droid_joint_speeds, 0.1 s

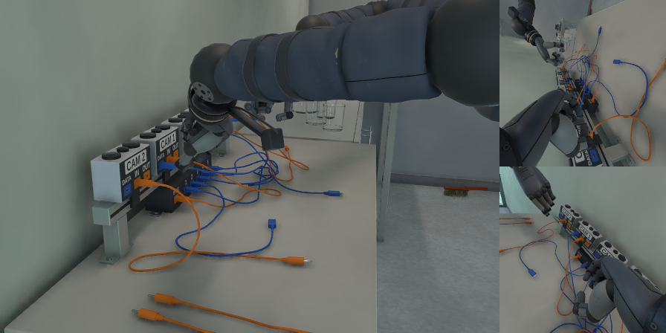R joints 83 40 -92 110 64 -50 50, 517 -34 163, -10 20 -98, 85 53 2, 12, tips 17 28 106, 17 66 107, 6 44 74, -10 41 66, -22 39 60. L joints 75 68 -86 98 118 -38 -97, 576 265 157, 60 -7 -79, 10 99 -2, 12, tips 18 -28 106, 18 -66 107, 6 -44 74, -10 -41 66, -21 -39 60. Torso joints 725. Base. Camera 276 953 397, 26 -91 -31, -96 -28 1

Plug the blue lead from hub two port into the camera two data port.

[-0.15, -0.57, -0.04, 0.07, -0.80, -0.36, 1.30, 0.89, 0.000, 0.000, 0.000, 0.000, 0.000, 0.000, 0.000, 0.000, 0.000, 0.000, 0.000, 0.000, 0.000, 0.000, 0.000, -0.26, 0.16, 0.28, -0.20, 0.81, -0.77, -1.35, 0.88, 0.000, 0.000, 0.000, 0.000, 0.000, 0.000, 0.000, 0.000, 0.000, 0.000, 0.000, 0.000, 0.000, 0.000, 0.000, -0.004, 0.000, 0.000, 0.00]
